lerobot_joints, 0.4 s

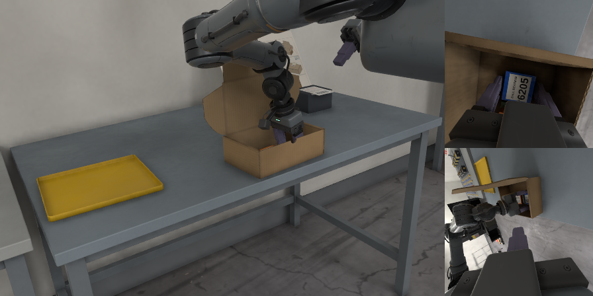R joints 89 68 -95 97 -56 42 128, 480 -258 1026, -3 77 -64, 3 -64 -77, 0. L joints 72 6 -98 73 -60 -11 65, 484 -73 801, 5 -26 -96, -100 -5 -4, 66. Torso joints 422. Base. Camera -378 683 1264, 79 -48 -37, -54 -84 -6
{"right_j1.pos": 88.9, "right_j2.pos": 68.0, "right_j3.pos": -94.8, "right_j4.pos": 97.5, "right_j5.pos": -56.4, "right_j6.pos": 42.1, "right_j7.pos": 127.6, "right_grip.pos": 0, "left_j1.pos": 72.0, "left_j2.pos": 6.3, "left_j3.pos": -98.4, "left_j4.pos": 73.3, "left_j5.pos": -59.7, "left_j6.pos": -10.5, "left_j7.pos": 65.5, "left_grip.pos": 70, "t1.pos": 421.6, "forward.pos": 0.0, "left.pos": 0.0, "turn_left.pos": 0.0}

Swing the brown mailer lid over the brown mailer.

{"right_j1.pos": 88.9, "right_j2.pos": 67.9, "right_j3.pos": -94.8, "right_j4.pos": 97.4, "right_j5.pos": -56.4, "right_j6.pos": 42.1, "right_j7.pos": 127.6, "right_grip.pos": 0, "left_j1.pos": 73.2, "left_j2.pos": 6.9, "left_j3.pos": -97.2, "left_j4.pos": 75.1, "left_j5.pos": -61.5, "left_j6.pos": -10.4, "left_j7.pos": 66.8, "left_grip.pos": 76, "t1.pos": 421.8, "forward.pos": 0.0, "left.pos": -0.1, "turn_left.pos": 0.0}
